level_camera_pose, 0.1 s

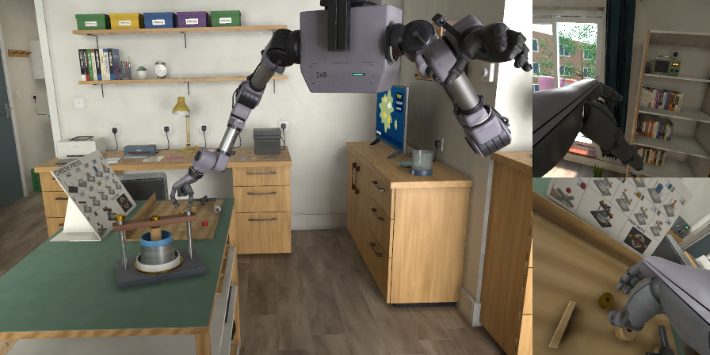R -364 557 1810, 0 100 0, -97 0 25, 40, tips 15 19 124, 23 74 125, 5 75 125, -11 40 66, -27 38 59. L 369 9 813, -52 59 -62, -45 42 79, 96, tips 15 12 123, 26 -105 124, 5 -106 125, -16 -106 122, -40 -102 103. Base. Camera 607, -1 24 97, 100 2 0
R409639703500600500403500525040t500500500i500500500m500500500r500500500l500500500 L592502453448559438455542579096t500500500i500500500m500500500r500500500l500500500 B500500500

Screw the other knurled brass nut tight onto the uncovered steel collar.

R409641702500600500403500525040
